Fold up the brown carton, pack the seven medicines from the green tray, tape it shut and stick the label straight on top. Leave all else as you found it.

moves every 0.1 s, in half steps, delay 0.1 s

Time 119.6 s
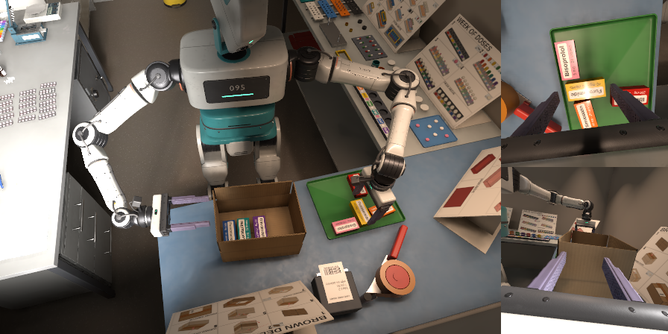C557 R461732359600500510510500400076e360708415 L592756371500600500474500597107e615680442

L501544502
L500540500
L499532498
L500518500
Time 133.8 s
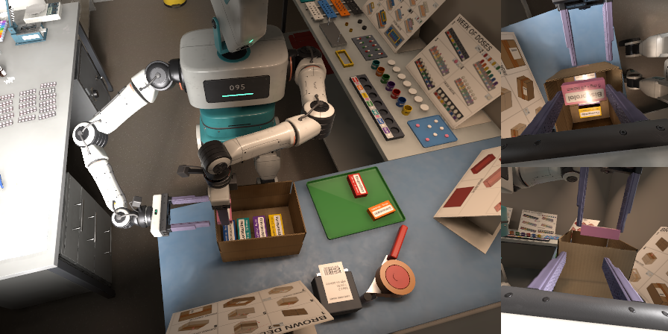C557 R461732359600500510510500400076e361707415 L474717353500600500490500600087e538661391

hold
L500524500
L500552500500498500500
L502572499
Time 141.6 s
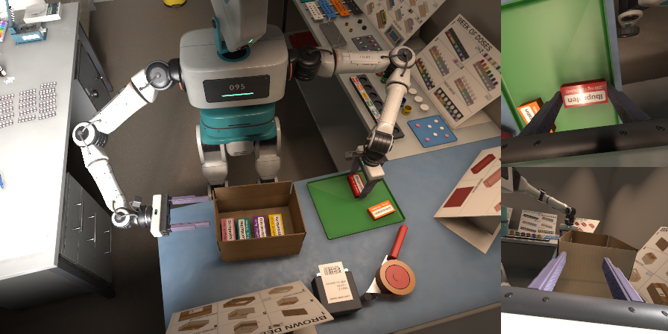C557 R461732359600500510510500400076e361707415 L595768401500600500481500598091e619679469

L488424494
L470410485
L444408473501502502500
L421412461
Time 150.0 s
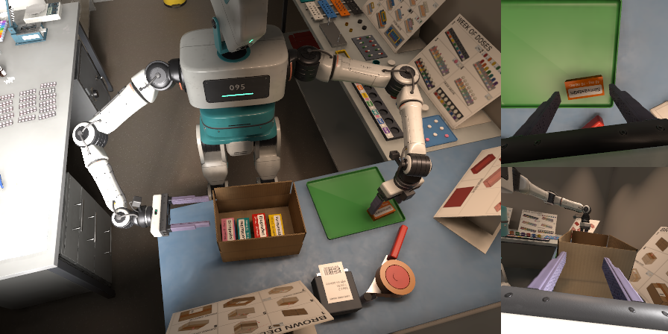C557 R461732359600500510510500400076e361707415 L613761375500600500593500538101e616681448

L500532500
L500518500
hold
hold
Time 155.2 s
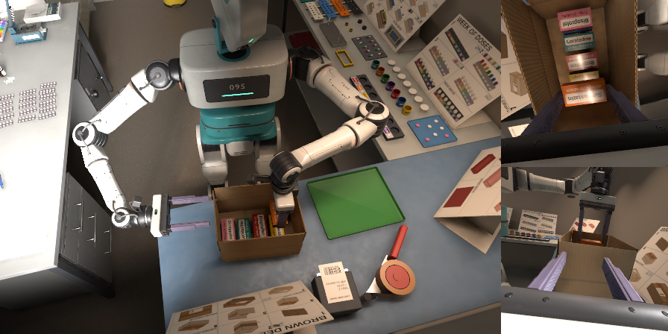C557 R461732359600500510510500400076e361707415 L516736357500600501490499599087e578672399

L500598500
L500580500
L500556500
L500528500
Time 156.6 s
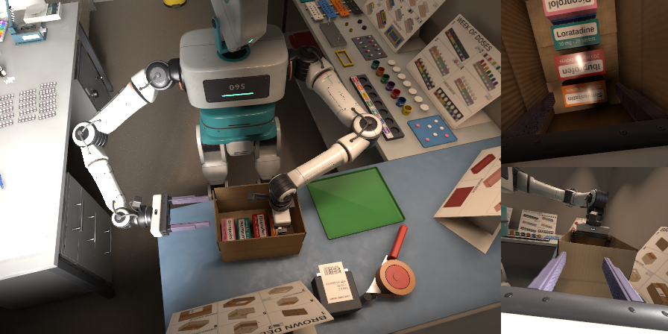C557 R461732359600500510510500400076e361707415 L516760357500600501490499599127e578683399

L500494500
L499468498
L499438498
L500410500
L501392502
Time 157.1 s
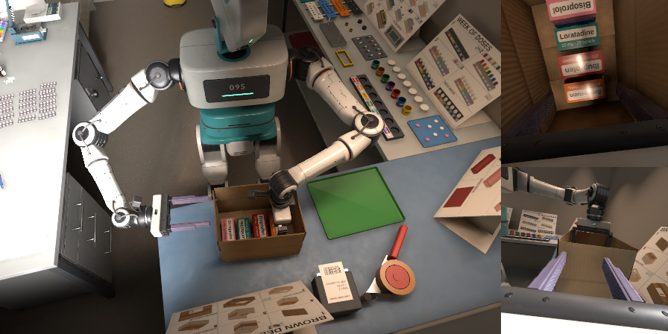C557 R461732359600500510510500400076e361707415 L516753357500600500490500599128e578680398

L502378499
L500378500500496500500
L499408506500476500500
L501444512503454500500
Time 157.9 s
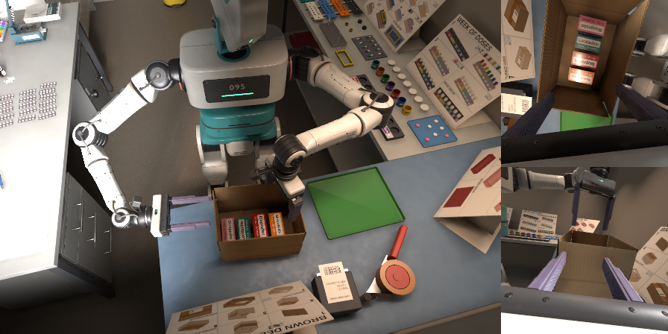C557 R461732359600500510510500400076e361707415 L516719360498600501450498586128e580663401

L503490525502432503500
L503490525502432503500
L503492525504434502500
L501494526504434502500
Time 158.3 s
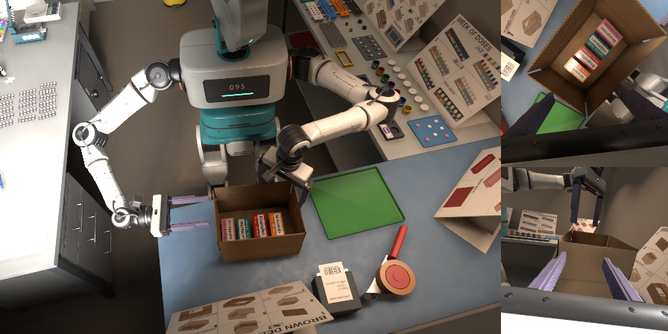C557 R461732359600500510510500400076e361707415 L517716366495600500414495551128e584661404

L502500523502434503500
L502510520502436503500
L503538515502452503500
L501564509503470500500
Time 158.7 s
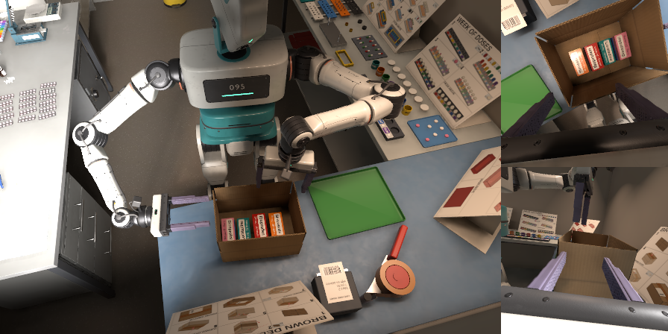C557 R461732359600500510510500400076e361707415 L517717371493600499400493504128e588660407

L500576503e506526498
L500570500500496500500
L500542500
L500514500
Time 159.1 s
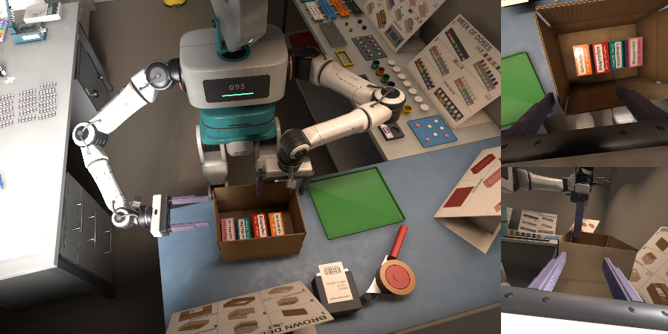C557 R461732359600500510510500400076e361707415 L517731372492600499401492489128e589666407

hold
hold
R513500501 L493500507500514500500
R523500501 L485500513500526500500
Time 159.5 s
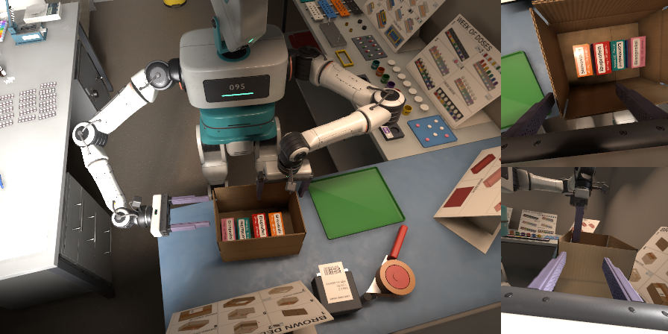C557 R461732359600500510510500400076e361707415 L517733372492600499401492491128e589667407

R520498503 L486500512500524500500
R512500504 L494500509501516502500
R511500502500500503500 L493496505501510504500
R516502501499500506500 L487494499500504510500
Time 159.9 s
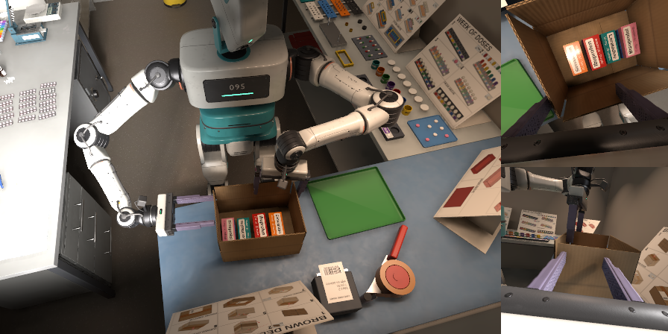C557 R465732359599500510510500401076e362708414 L515733375492600501401492506128e589667406

R526504502499500513500 L476492497501500522500
R536508502497500520500 L469492495501498529500
R538512502497500520500 L467498491501490529500
R536518502497502520500 L466506487502482523500
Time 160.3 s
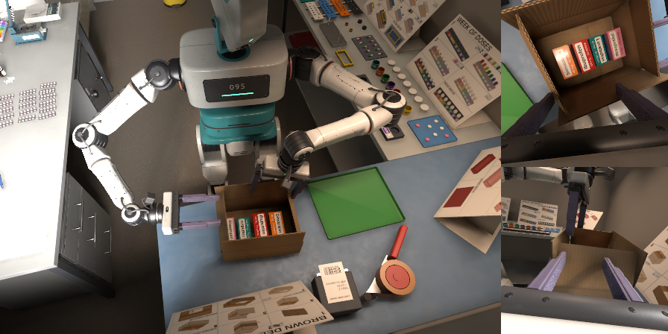C557 R470733360599512511511500401076e362706412 L511732374477597501403477505128e592670408

R533524501498502521500 L468518486502478513500
R530526501497502520500 L469528488501478504500
R524528500497502517500 L475536493501486492500
R519526499499502516500 L482542498505496482500
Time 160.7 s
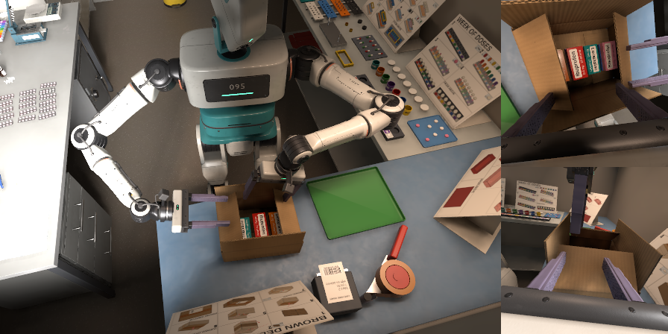C557 R476737361596526511511500401076e363703409 L505735371472596496405472491128e591673408

R514526500498502514500 L486542500505500477500
R510528500498502514500 L490544500504500475500
R508528501498500514500 L493544500503498473500
R506526501498500514500 L498542501504498475500
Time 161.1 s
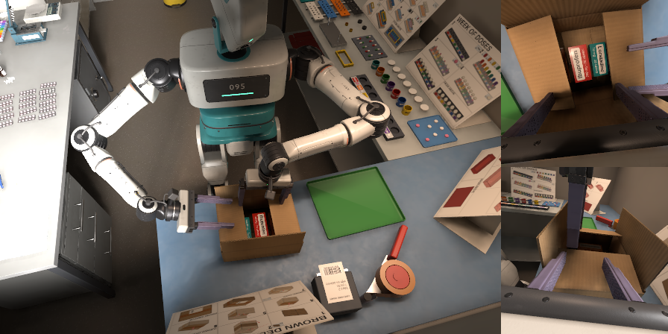C557 R479742361593536510510501401076e364702406 L502743370490600499401490490127e580671399

R501520502 L498528501502498486500
hold
L501506502500500500500
hold
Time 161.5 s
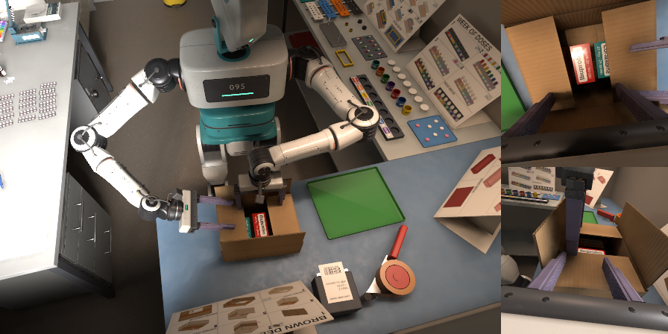C557 R480745361591540510511500401076e365701405 L501747370500600499401500490128e572671395

R499498498
R494460492500498503500e495474493 L502506503501496502500
R490418483501496502500e491458491 L503508505
R487396475e495456489 L503510505501496502500
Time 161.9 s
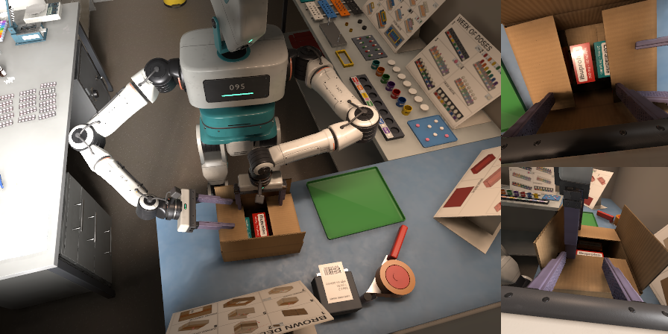C557 R479738359591541510511500401076e365699405 L501747370500600500401500489128e572671395

R489400466e503460483 L505512507
R501428438 Le504496502
R515462411
R533484398500500503500
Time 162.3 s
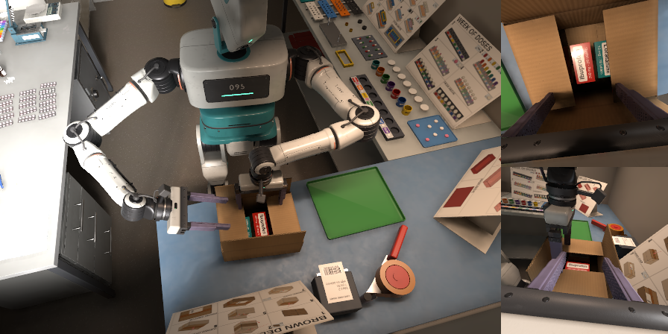C557 R477720349591541511512500401076e366690400 L502747371500600499401500488128e572671396

R547492400497500507500
R563498412496500512500
R574504421497502517500
R579506425497502520500
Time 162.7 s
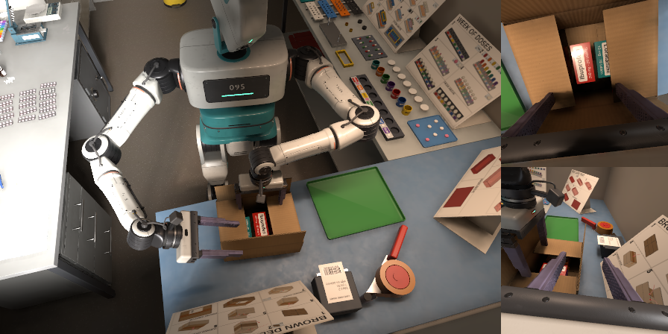C557 R488719329588547512513500401076e385689385 L502748371500600500401500488128e572671396

R575508430495502518500
R549522458496502512500
R516540491
R493542525506506501500
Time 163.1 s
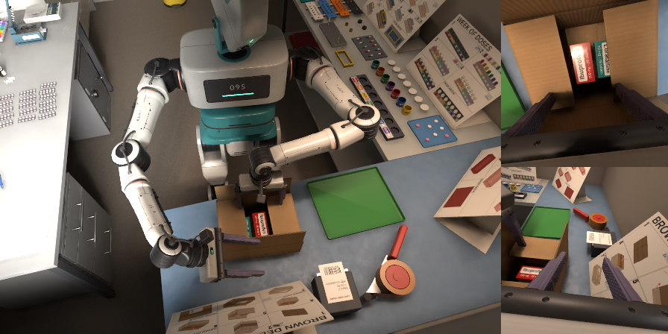C557 R501722317582556511513501401076e410684377 L502748371500600500401499488128e572671396

R488528552514512502500
R487524561520514503500e423504520
R488526552521512502500e446500516
R490534544521510502500e463508514
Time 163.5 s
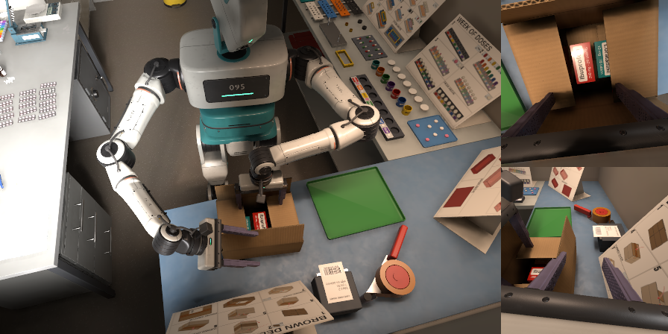C557 R498728327583556509504511401075e398687380 L502748371500600500401500489128e572671396

R492540540520510503500
R492548537518510505500
R492552530518510505500
R493554522518510505500
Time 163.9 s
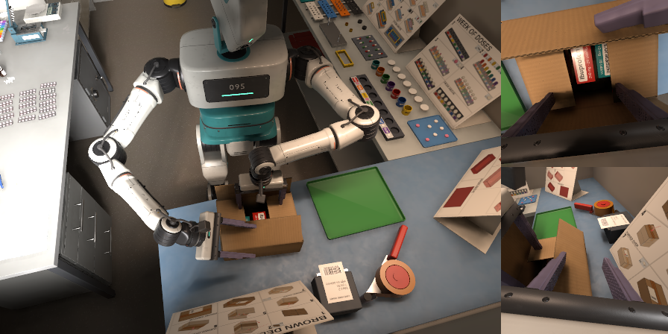C557 R496735335583555510495525403076e390689383 L502748371500600500401500489128e572671396

R493558517519512506500
R494560512516512506500
R494558509516510506500 L503504498
R493544507511508505500 L503468500
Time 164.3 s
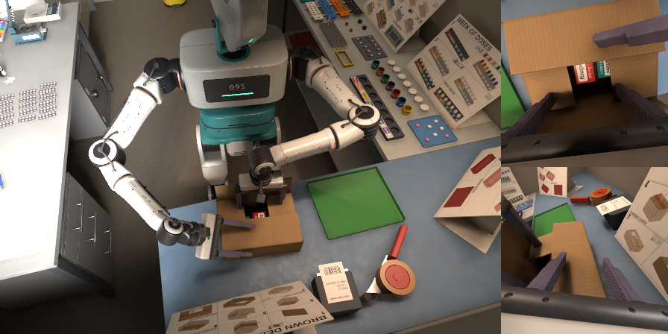C557 R495745338583555510486539409076e388693385 L502748371500600500401500489128e572671396

R496524505 L503420500
L500392503
R498508504 L497390510
L494410529
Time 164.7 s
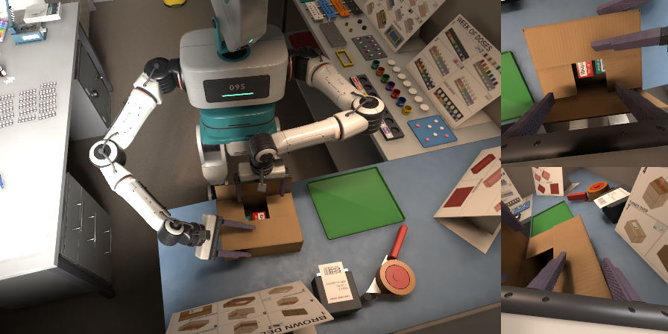C557 R494748339583555510483542411076e388694385 L502730372500600500401499488128e573664397

L489438554
L486476566
L487510565
L492536537
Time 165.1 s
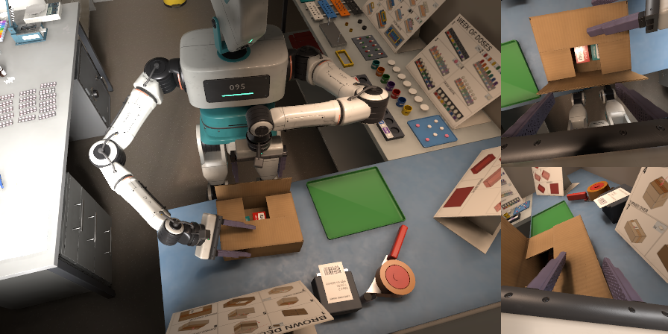C557 R494748339583555510482542411076e387694386 L499720384500600499401500488128e573656399

L500550503
L504538468
R500506500 L508520443
L508512438
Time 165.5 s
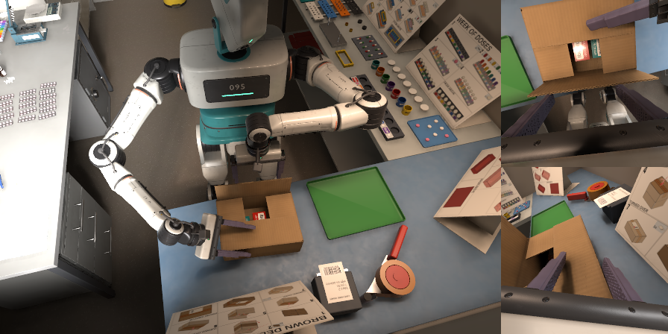C557 R494748340583555510483542411076e387694386 L500728382500600500401500488128e573660398

L506514447
L507520454
L508526455
L507534458
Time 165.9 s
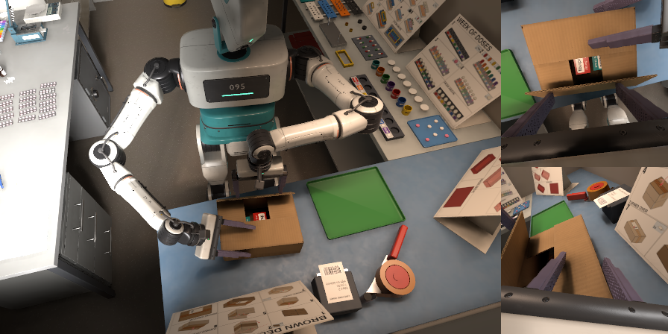C557 R494748339583555509482542411077e387694386 L501731372499600501401500489128e572663397

L506538464
L505542472
L504544478
L503548483
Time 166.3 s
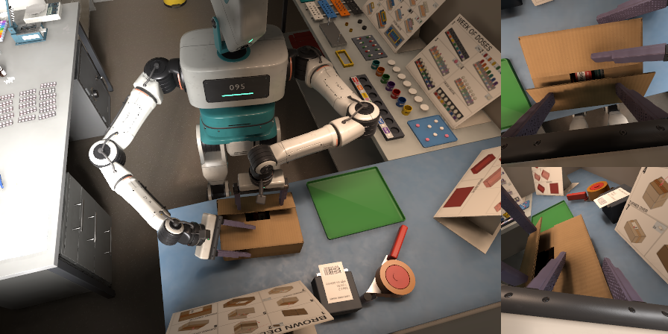C557 R494748339583555509482542411077e387694386 L501738365500600500401500488128e571667395

L502548489
L502536496
hold
hold
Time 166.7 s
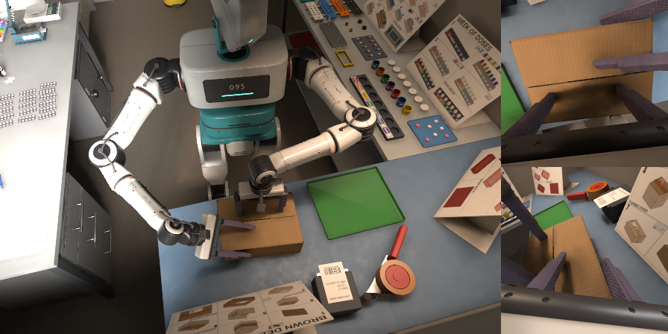C557 R494748339583555509482542411077e387694386 L502746363500600500401500488128e570671395

hold
R500478500 L501474502500498500497e498480501
R498448501497498500500 L503442500e503466505
R497422502488494486500 L508414497494502502500e514454512
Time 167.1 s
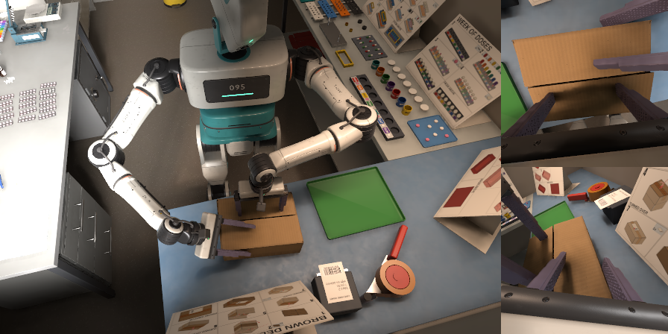C557 R494745339583555510483542411076e387693385 L502742363500600500401500488128e570670395

R490414507476490473500 L519408492490508503497
R463416521467486464500 L553426485482512503500
R437426535465486461500 L592456474478514503497
R425448543468486461500 L613486469476516505500
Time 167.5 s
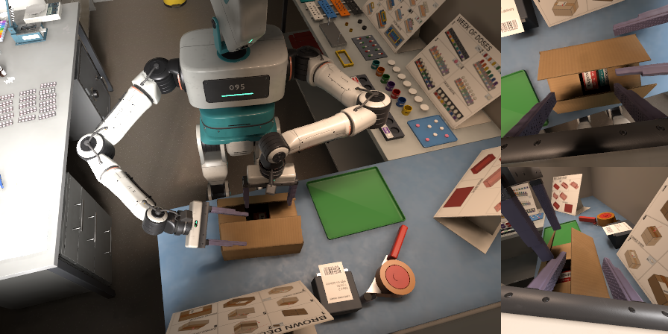C557 R489727343592539507497526403076e378693391 L510725361498599489400497495118e577661399

R427466542470486465500 L619508467475516506497
R433476537475488468500 L620518469475516506500
R446482531479490473500 L620518469476516505497
R471490518488494484500 L620518469475516503500
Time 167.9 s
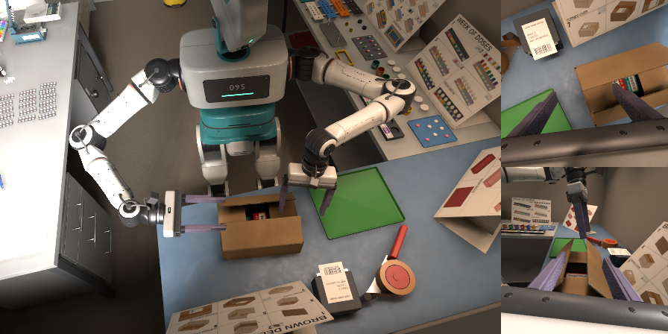C557 R474719352598518509509504400076e365700405 L536726353490595472401492508112e599666416

R491498504 L619518467473516504497e560530599
R500500500 L621516466475516506500e547526594
L620516469475516506497e535526588
L618516470473516504500e524524576
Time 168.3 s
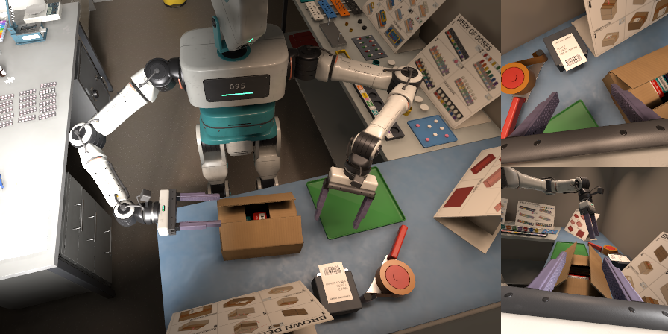C557 R471718353599514511511500401076e363701408 L562730346482588456403491522106e613673437

L618516470475516503497e518518563
L620514469473516504500e511514546
L618516470473516504497
L618518470473516504500
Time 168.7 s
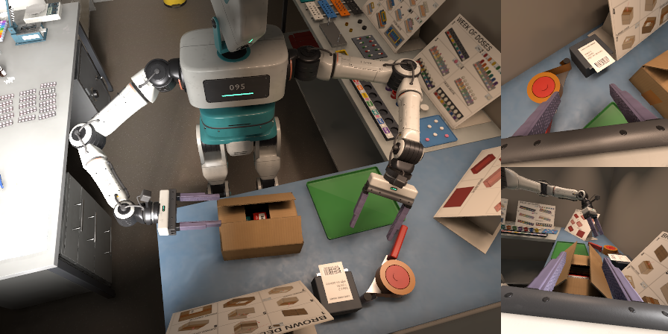C557 R471719353598514511511500401076e363701408 L588734339472577443407492535100e617677451

L614522471473516504497
L593538476475516503500
L569556480477514502497
L536566489480512502500
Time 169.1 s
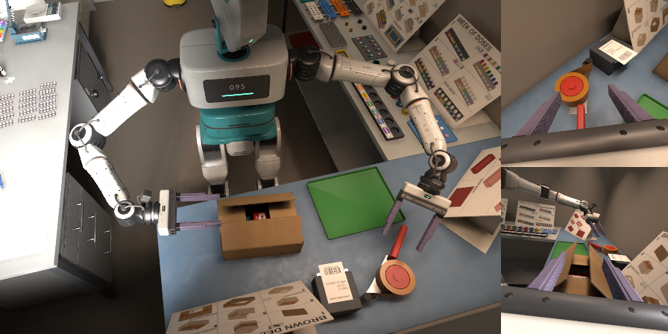C557 R471719353598514511511500401076e363701408 L610741334462564434412496547094e617682451

L511564495484508502497
L500538497490504500500
L499512498497500500497
L500500500
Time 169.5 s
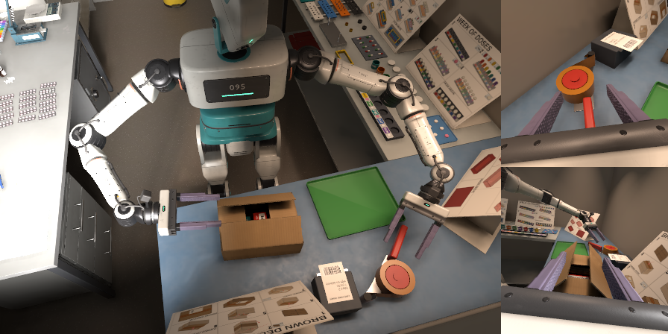C557 R471719353598514511511500401076e363701408 L613751332457557430414500552088e615690446

L500500500500500500497
hold
L498500501500500500497
hold
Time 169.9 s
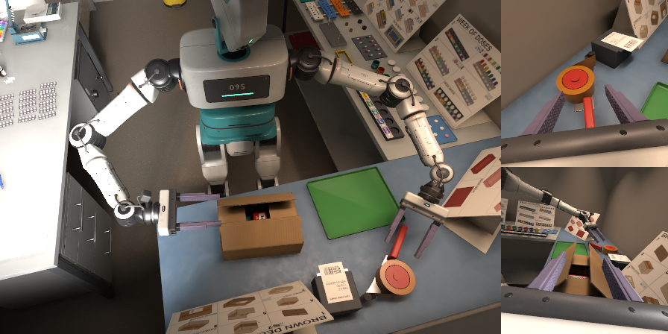C557 R471719353598514511511500401076e363701408 L613751332457557430414500552082e615690446

L500500500502500499497
hold
L500500500500500500497
hold
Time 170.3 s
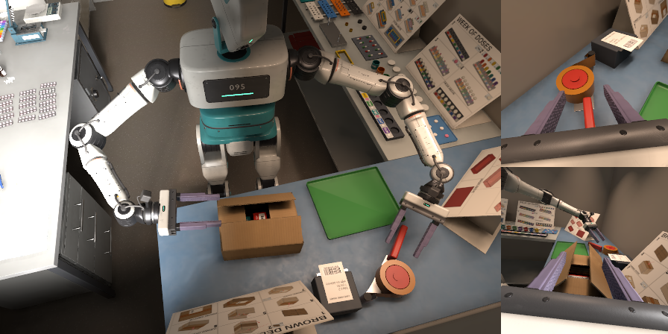C557 R471719353598514511511500401076e363701408 L613751332458558430414500552076e615690446

L500500500500500500497
L500500500
L500500500500500500497
hold
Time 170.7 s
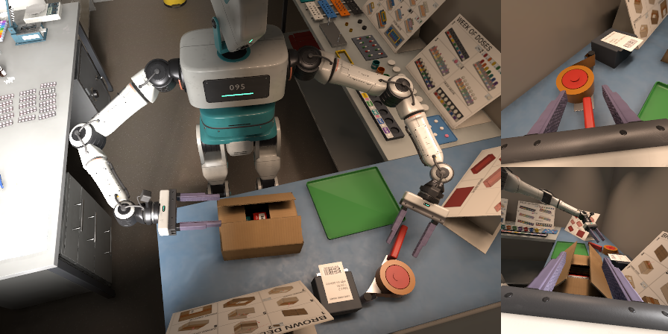C557 R471719353598514511511500401076e363701408 L613751332458558430414500552070e615690446

L500500500500500500497
hold
L500500500500500500497
hold
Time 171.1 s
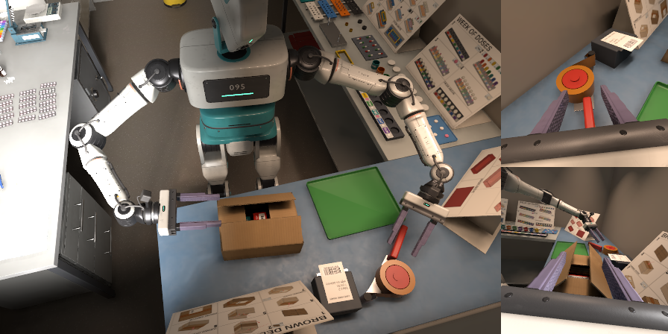C557 R471719353598514511511500401076e363701408 L613751333458558430414500552064e615690446

L500502500500500500497
L497516500
L497536500
L497552500
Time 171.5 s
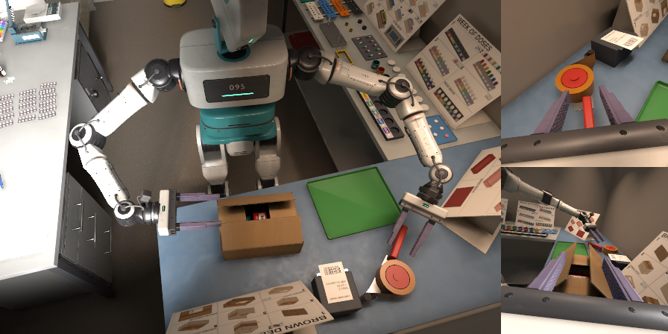C557 R471719353598514511511500401076e363701408 L613754332458558430414500552061e615691446

L498560501
L498560501
L500552500
L500530500
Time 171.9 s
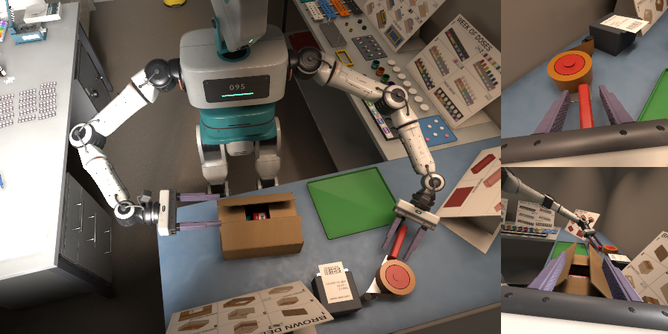C557 R471719353598514511511500401076e363701408 L613766333458558430414500552061e612697443

hold
L500500500
hold
L500500500500500500460
L500500500500500500460
L500500500500500500460
hold
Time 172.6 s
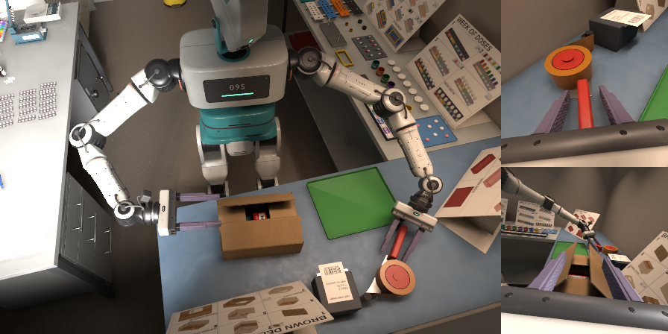C557 R471719353598514511511500401076e363701408 L613769333458557430414500552061e611699441

L500500500500500500460
L500500500500500500464
hold
hold
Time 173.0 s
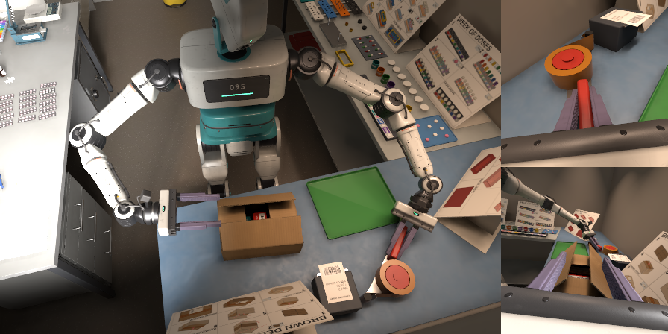C557 R471719353598514511511500401076e363701408 L613769333458558430414500552022e611699441

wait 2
L500468500
L500434500499502498500
L502398496491508491500e521448522
Re497492500 L499384498487516485500
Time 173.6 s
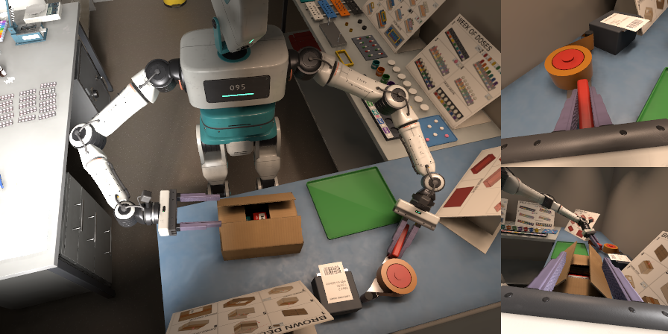C557 R471719353598514511511500401076e363701408 L613763333458559431415500552022e613695443

L498372501484522477500
L498366501482526474500
L499362498482528474500
L499364498482528474500
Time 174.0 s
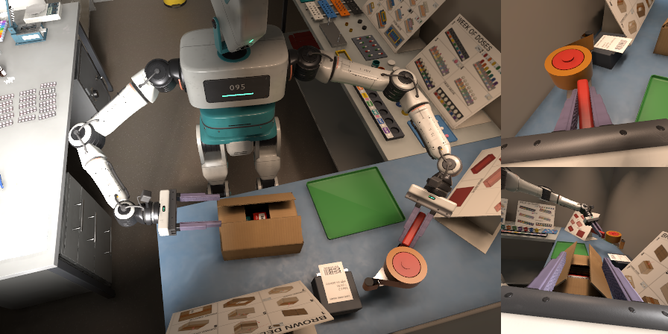C557 R471719353598514511511500401076e363700408 L613737333457560432425519564022e616684448

L500366500480528472500
L498366501480528472500
L497364500482528471500
L496366498483526473500
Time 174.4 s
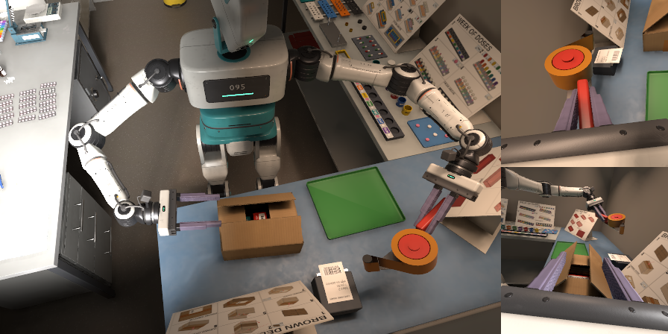C557 R471719353598514511511500401076e363701408 L613708333456562435448541575022e616677447

L483370500482526474500
L463380504482528474500e488458484
L428410509482528474500e498470504
L394442513482528474500
